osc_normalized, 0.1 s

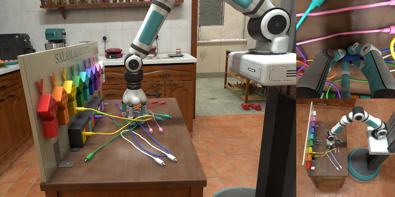R 583 4 816, 2 -5 -100, 78 62 -1, 17, tips 0 -13 148, 20 -7 147, 13 17 147, -9 12 148, -24 -8 147. Base. Camera 515 908 1184, 1 -96 -28, -100 0 -4

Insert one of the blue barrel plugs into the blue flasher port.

[-0.001, 0.001, 0.019, 0.000, 0.000, 0.000, 0.98, 0.000, -0.002, -0.009, -0.021, 0.006, -0.006, -0.013, -0.020, -0.009, 0.004, -0.006, -0.012, 0.016, 0.008, -0.004, 0.000, 0.000, 0.000]
